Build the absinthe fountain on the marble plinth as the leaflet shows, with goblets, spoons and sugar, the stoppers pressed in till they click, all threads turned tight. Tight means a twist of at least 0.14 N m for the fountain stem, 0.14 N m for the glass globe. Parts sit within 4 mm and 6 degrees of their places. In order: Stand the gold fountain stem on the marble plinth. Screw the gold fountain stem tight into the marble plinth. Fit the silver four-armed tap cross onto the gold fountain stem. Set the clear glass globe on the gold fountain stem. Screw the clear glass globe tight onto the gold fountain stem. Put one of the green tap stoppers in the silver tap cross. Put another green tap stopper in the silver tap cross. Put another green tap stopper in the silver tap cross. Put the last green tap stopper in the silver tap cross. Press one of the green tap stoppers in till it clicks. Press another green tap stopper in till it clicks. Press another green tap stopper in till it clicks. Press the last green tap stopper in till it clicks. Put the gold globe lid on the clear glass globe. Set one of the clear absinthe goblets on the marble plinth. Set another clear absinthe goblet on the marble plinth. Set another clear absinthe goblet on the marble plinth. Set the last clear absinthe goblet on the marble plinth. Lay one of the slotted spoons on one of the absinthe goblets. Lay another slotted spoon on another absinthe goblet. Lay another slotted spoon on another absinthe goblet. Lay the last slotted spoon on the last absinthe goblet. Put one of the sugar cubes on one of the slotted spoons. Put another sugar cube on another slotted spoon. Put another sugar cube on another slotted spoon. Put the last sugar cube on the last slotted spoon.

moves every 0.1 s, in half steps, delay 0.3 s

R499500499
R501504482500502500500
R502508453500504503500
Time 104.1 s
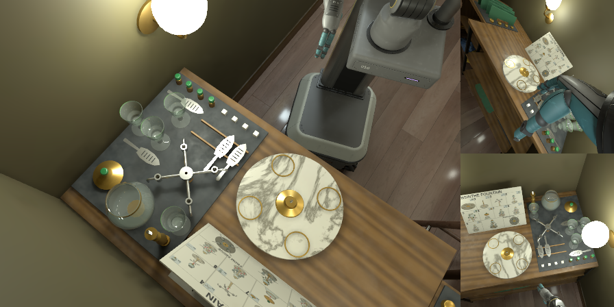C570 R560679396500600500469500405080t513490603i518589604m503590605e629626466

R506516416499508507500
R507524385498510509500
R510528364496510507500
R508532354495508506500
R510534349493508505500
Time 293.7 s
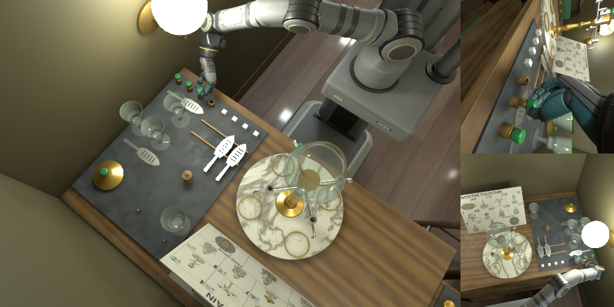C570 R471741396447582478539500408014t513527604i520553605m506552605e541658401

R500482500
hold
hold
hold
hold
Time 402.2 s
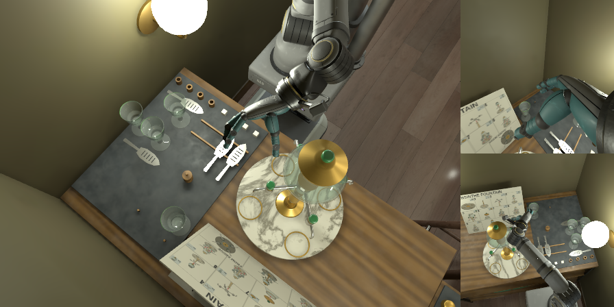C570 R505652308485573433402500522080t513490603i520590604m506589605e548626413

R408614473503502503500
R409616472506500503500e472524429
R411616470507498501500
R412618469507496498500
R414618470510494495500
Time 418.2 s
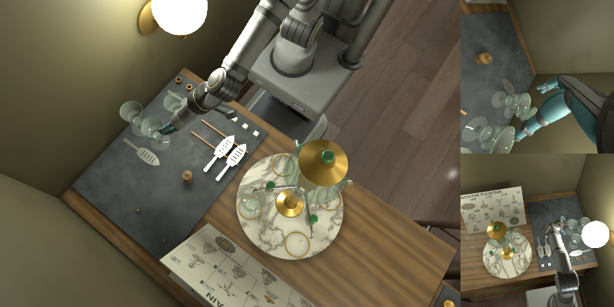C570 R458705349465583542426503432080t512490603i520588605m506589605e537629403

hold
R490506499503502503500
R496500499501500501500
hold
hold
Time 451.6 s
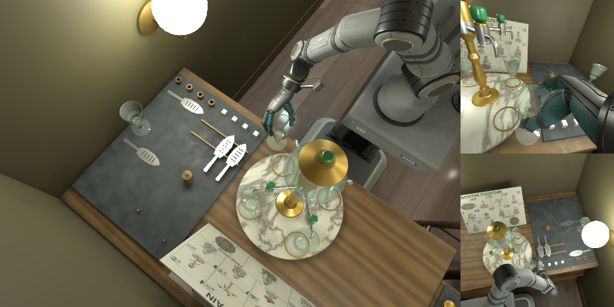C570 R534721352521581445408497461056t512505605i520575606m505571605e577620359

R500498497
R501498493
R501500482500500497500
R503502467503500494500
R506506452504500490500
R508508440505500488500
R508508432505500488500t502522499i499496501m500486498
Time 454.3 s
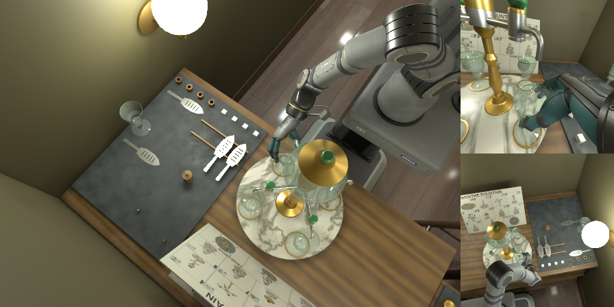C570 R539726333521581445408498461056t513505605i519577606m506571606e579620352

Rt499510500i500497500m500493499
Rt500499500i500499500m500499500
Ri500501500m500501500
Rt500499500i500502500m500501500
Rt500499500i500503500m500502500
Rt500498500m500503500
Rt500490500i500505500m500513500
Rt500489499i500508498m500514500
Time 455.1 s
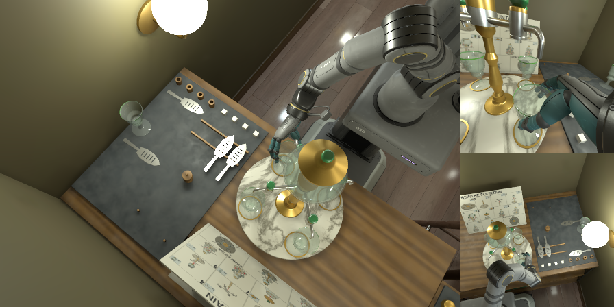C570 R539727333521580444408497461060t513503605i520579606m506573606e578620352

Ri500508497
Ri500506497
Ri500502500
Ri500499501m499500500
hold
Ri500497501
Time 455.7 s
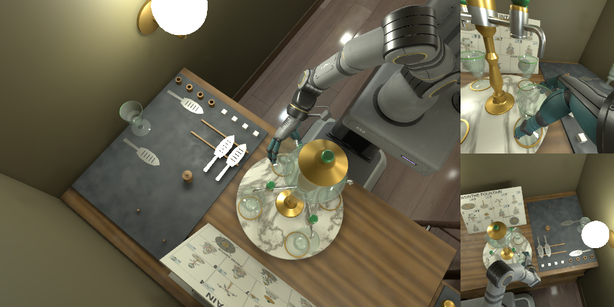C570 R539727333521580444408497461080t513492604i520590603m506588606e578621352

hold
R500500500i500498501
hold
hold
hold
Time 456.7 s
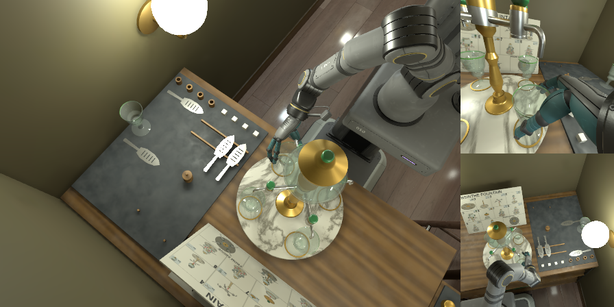C570 R539727333521580444408497461080t513491604i520588605m505588606e578621352

R477444552
R481454545
R489470527
hold
hold
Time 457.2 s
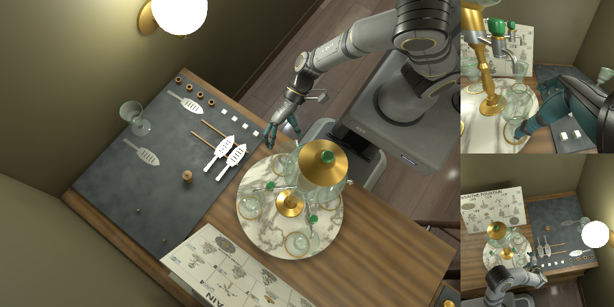C570 R535717342521580444408497462080t513491604i520587605m505588606e582616356

R499498501
hold
hold
B500497500
B500488500
B500474500
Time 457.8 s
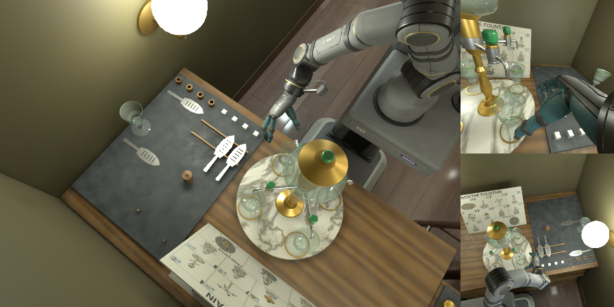C570 R534715345521580444408497461080t513491604i520587605m505588606e584615358

B500461501
B501451501
B501444501
B501439500
B500438500
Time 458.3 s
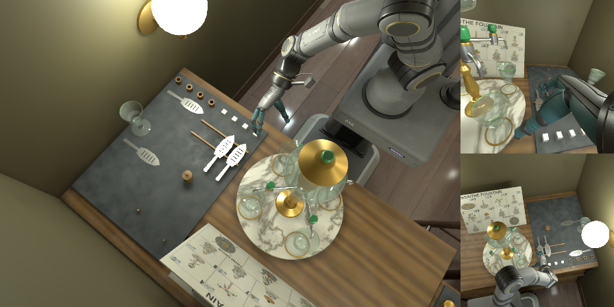C570 R525715352521581445408497461080t513491604i520587605m505588606e576615364

B500439501
B501444501
B501452501
B500462500
B500474500
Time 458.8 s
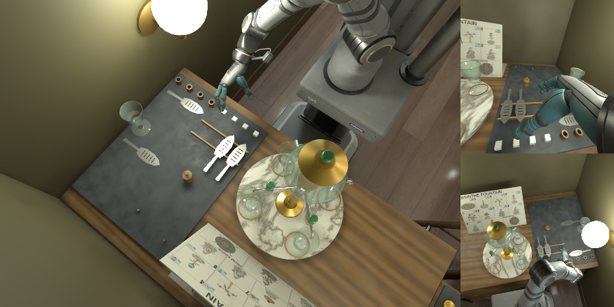C570 R498715371521580444408497461080t513491604i520587605m505588606e551615383

B500487500
hold
hold
hold
hold
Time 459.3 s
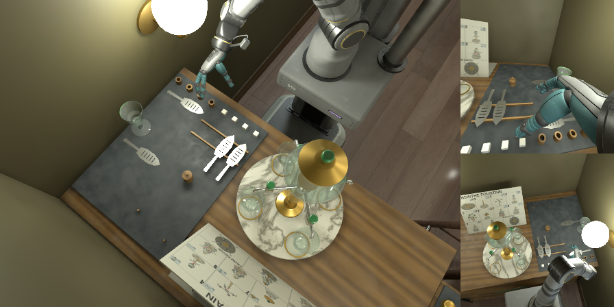C570 R486715380521580444408497461080t513491604i520587605m505588606e536615394

R479508497496508499500
R457516494492518500500t500498499i500502499m500502499
R433524491486530501500
R420530487483538501500m500501500
R416530486480544501500
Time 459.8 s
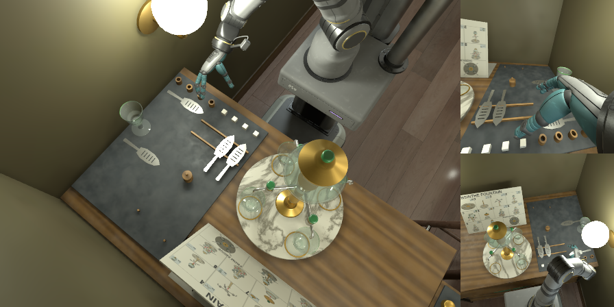C570 R486715380521580444408497462080t513491604i520587605m505588606e536615393

R417530487480546504500
R424528488481548507500
R430526488482548508500
R439524487482550508500
R445522486485550508500
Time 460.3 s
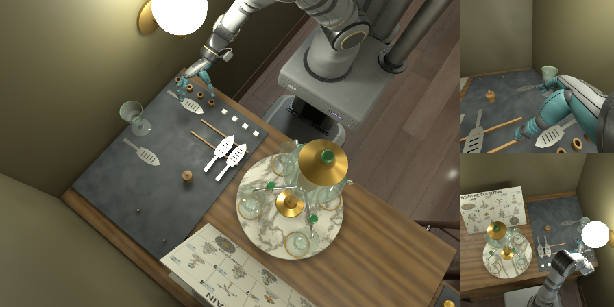C570 R469720377503572431401493489080t513489603i519586605m505589605e527623392

R452520484485550508500
R455518484488550508500
R461514483490550508500
R465512482490550508500
R469510480492550506500
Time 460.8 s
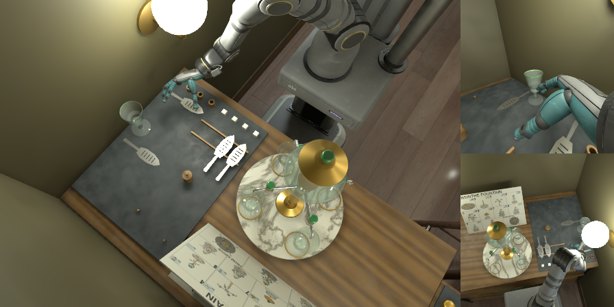C570 R457724375478564427403489520080t513489603i519586605m505589605e521629389

R472508480492552506500
R476506481495552506500
R479504481496552504500
R481502480494552503500
R481498480494552503500
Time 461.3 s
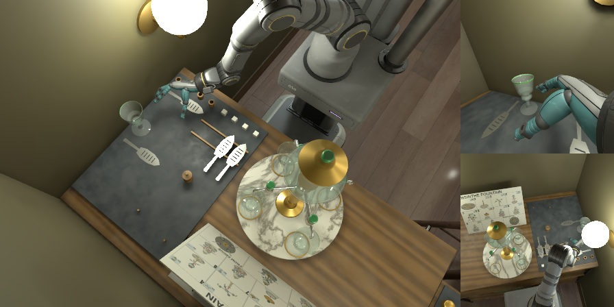C570 R448727371448557436418487556080t513489603i519586605m505589605e521632382

R482496481494552500500
R482492481494552500500
R482490481494552497500
R483486480494552497500
R482484481494552497500
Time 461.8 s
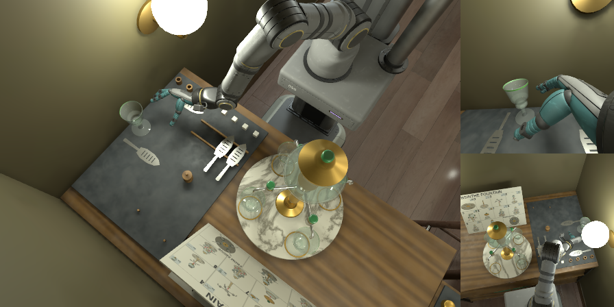C570 R443726368427554457443487581080t513489603i519586605m505589605e523635373

R481480483493550496500
R479476484491550495500
R478472485491550495500
R475466488490550493500
R476464491490548493500
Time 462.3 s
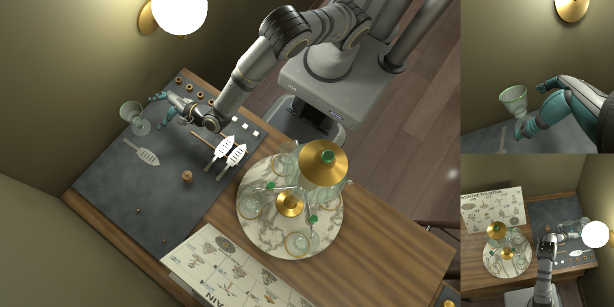C570 R439723365417553483474492596080t513489603i519587605m505589605e525638367

R477466495491540495500
R481472497493530496500
R489482498496520496500
R493488499
hold
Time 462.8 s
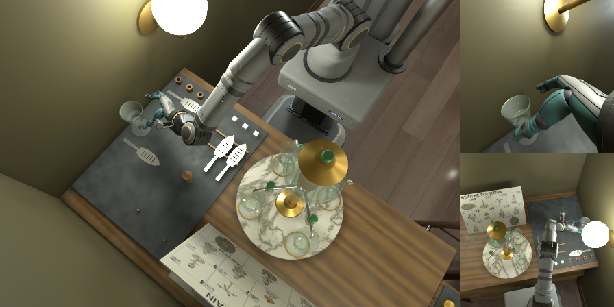C570 R434717364417556506506498600080t513489603i519587605m505589605e522642368

hold
hold
hold
hold
hold
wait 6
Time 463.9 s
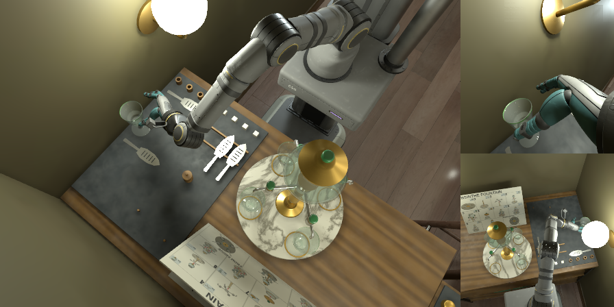C570 R433715364419557510512500599080t513489603i520588605m505589605e521644368

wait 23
R483514506
R469526513
R461536516
R460540515
R462540509
R464542507
R466540504
R469536504
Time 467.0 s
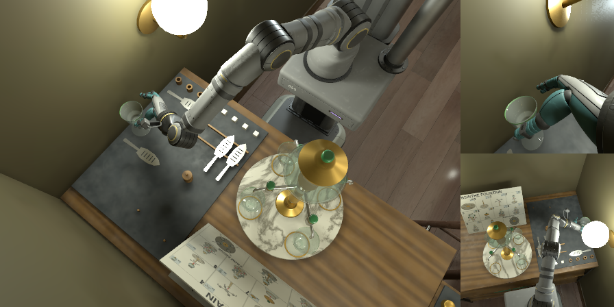C570 R428720366419557511513499599080t513489603i520588605m505589605e518650368

R479526502
hold
hold
Rt499508502i500497501m500498500
Rt499514502i500491501m500492500
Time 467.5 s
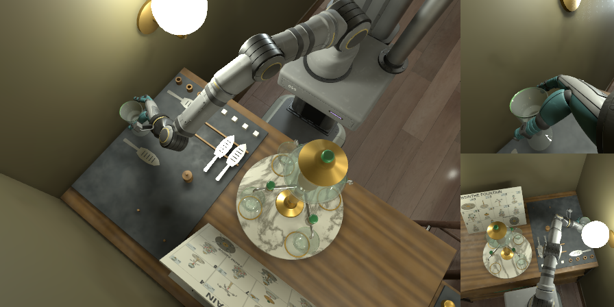C570 R422727367419557511513499599080t513489603i520588605m505589605e515661369

Rt500516501i500488500m500488500
Rt500512500i501495500m500488500
Rt500500499i501508498m500488500
Rt500495500m500488500
Rt500504500i500503500m501500500
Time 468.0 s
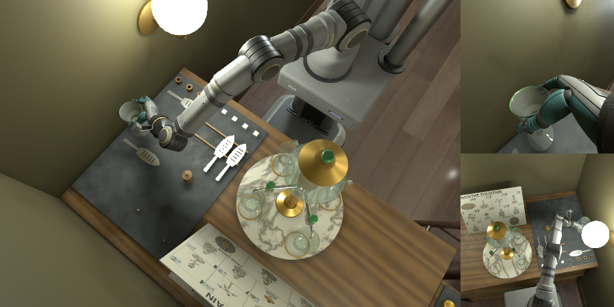C570 R421728367419557510512500599067t513501605i519579607m505582605e514662369

Rt501518500i499491501m500500499
Rt502528497i499486501m500497499
Rt502529496i499486501m500488498
Ri500491501m500485498
Ri500491501m500484498
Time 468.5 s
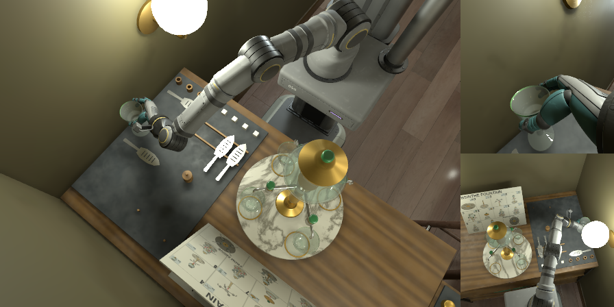C570 R421728367419557510512500599062t513505605i520583606m505575606e514662369

hold
Rt502526495
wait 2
R500486500
R500472500
R500458500
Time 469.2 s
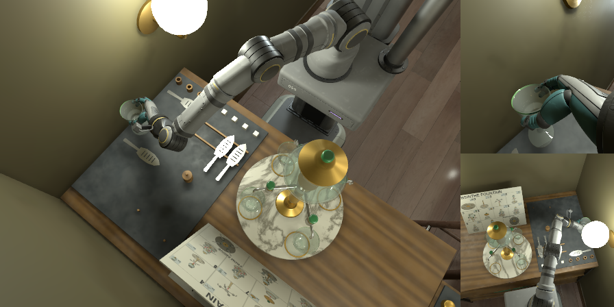C570 R421728367419557510512500599056t512508605i520578606m505575605e514662369

R500450500
R500448500
R500452500
R501466501
hold
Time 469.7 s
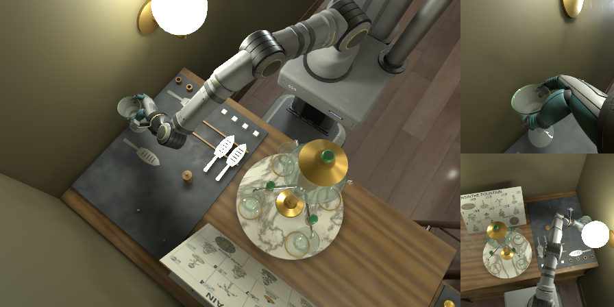C570 R421722367419557510512500599056t512508605i520578606m505575605e515658369

hold
hold
hold
hold
B495504500
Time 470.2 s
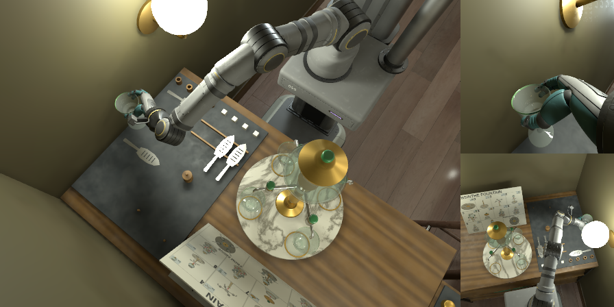C570 R421717367419557510512500599056t512508605i520578606m505575605e516653370

B485511500
B474519500
B465526500
B458532499
B453535499
B450537499
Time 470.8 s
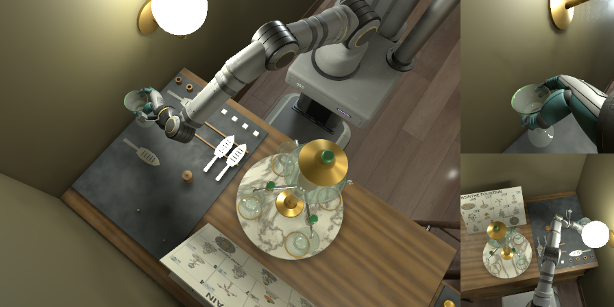C570 R430717370419558510512500599056t512508605i520578606m505575605e523653372

B450537500
B452536500
B456532499
B463527499
B472521500
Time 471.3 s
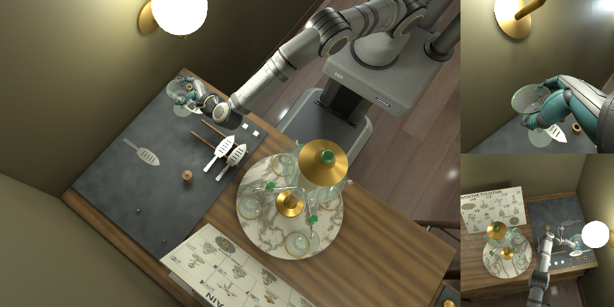C570 R461717379419557511513500599056t512508605i520578606m505575605e553653381

B482514500
B492506500
hold
hold
R526496492500494497500
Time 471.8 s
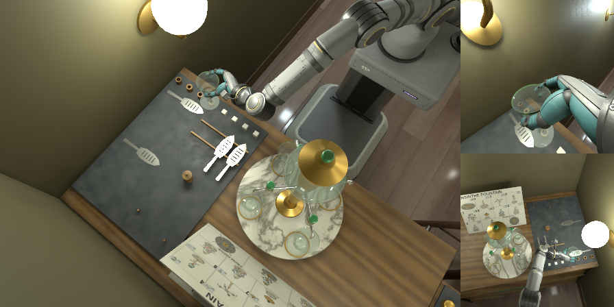C570 R480716385419557511513500599056t512508605i520578606m505575605e574653387

R559490483498490496500
R595486470497482494500
R617484463498476493500
R632484455498470493500
R638486452500468492500
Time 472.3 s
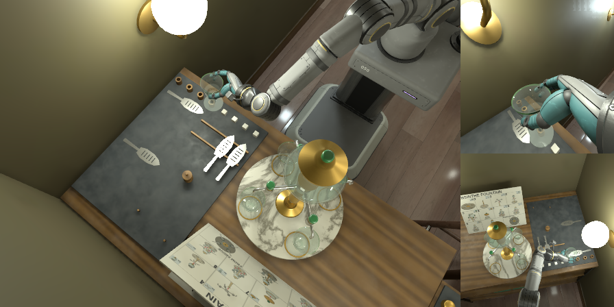C570 R485716383419558508509500600056t512508605i520578606m505575605e576649387

R641488449500468492500
R639490445500466494500
R639492442500464494500
R636492440500464497500
R636494437501464499500
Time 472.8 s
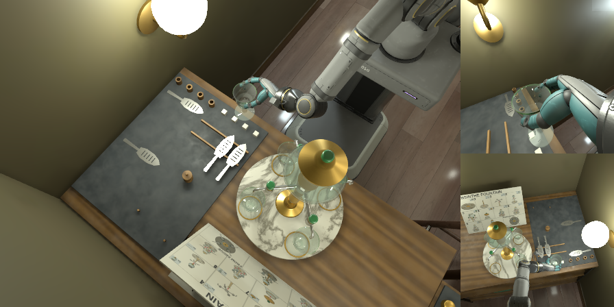C570 R508714374422562492491501600056t512508605i520578606m505575605e589630387

R633496434500466500500
R631498430500466500500
R628500427500466500500
R625502425500466503500
R622504422500468503500t503526495i500493500m499485498
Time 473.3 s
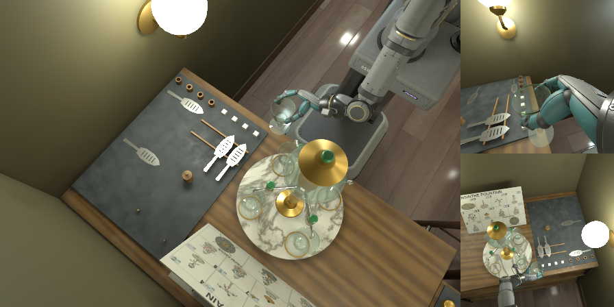C570 R538713359428563472464501593056t512508605i520578606m505575605e602620387

R619506416497468503500
R617510412497468503500
R615516409497468503500
R609520407497468503500
R601526403497466503500
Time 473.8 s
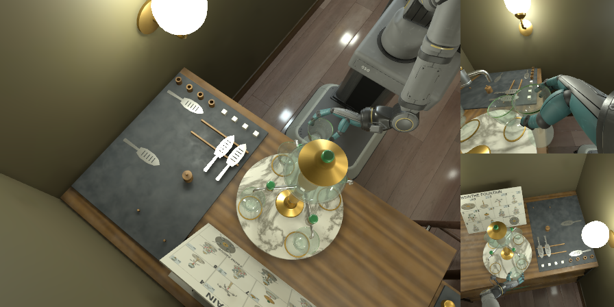C570 R561713345434562457446501584056t513508605i520578606m505576605e611619382

R593530403496466502500
R575530417497470500500
R556526435497474500500
R533518460
R516510479
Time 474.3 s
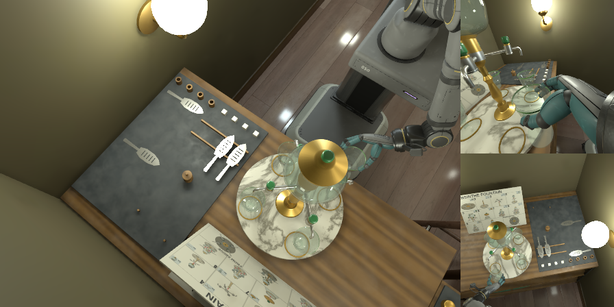C570 R584718323445559441427501568056t513509605i520578605m504576605e617625373

R505502491500496500500
Rt501525495
hold
hold
hold
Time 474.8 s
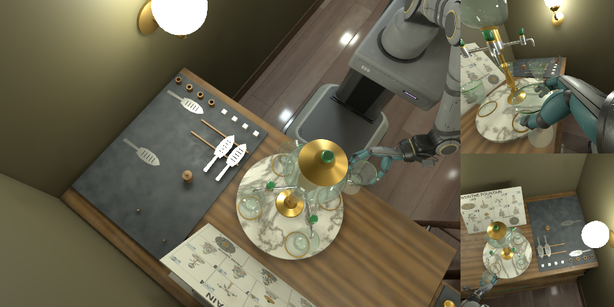C570 R590721315451559436421501561056t513509605i520578605m504576605e619629368

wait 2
R497500500499500499500
R491500498
R481502494497500497500
R470502489497500494500
R455504481494500492500t500525495i501493501
R445504474492500490500
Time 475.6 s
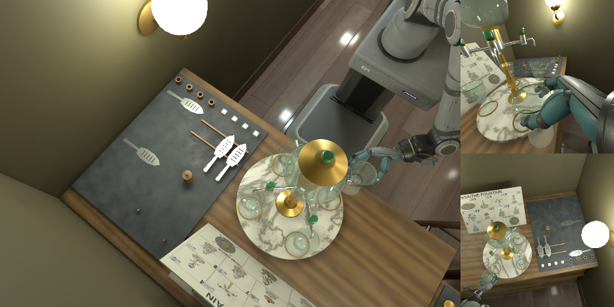C570 R590721315451559435421502561056t513508604i520578605m504576605e619629368

R439506472492500490500
R436506472492498490500
R442506475492498490500
R451504480494500492500
R467504486495500493500
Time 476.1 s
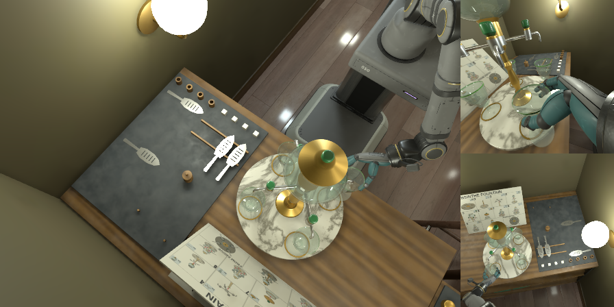C570 R581723310455558433421509561056t511508604i520578606m504576605e615630369

R478502491
R490506496
R494510500t503525496i500493501
R494510503500500500500
R493506505501500501500
